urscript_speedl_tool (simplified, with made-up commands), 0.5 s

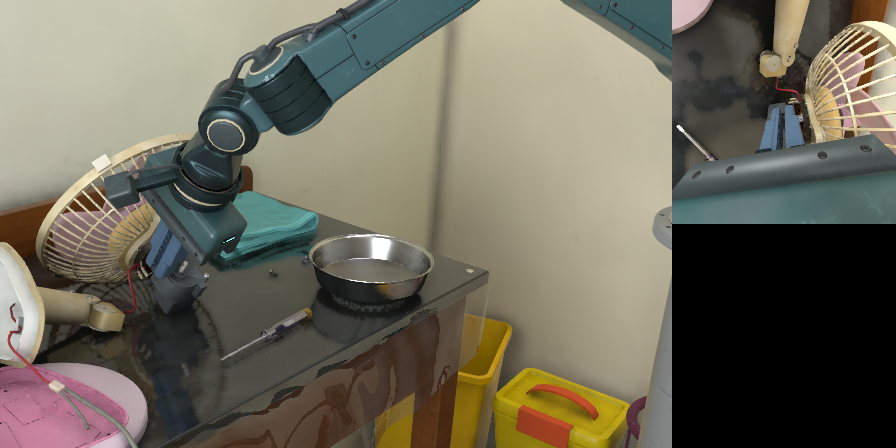R -169 352 810, -40 82 41, -66 -56 50, 6. Camera 426, 1 35 94, 100 -4 0

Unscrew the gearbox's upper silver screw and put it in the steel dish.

speedl(in_tool([0.000, 0.004, 0.001, -0.01, 0.00, 0.81]), a=5)
rq_move(238)
